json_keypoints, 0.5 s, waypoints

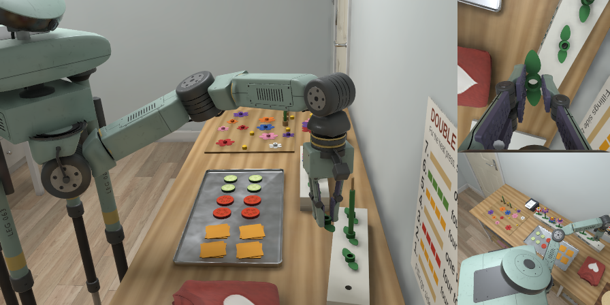R 763 283 988, -1 -1 -100, 59 80 -1, 19. Base. Camera 1227 -383 1479, -68 61 -40, 69 72 -7
{"arm": {"points": [764.4, 284.0, 1107.5, 751.9, 267.8, 987.7, 774.9, 299.0, 987.4]}, "base": [0.0, 0.0, 0.000]}

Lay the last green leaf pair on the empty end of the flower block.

{"arm": {"points": [776.2, 285.5, 1000.5, 765.3, 272.7, 880.6, 786.6, 298.0, 880.5]}, "base": [-0.1, 0.0, 0.000]}
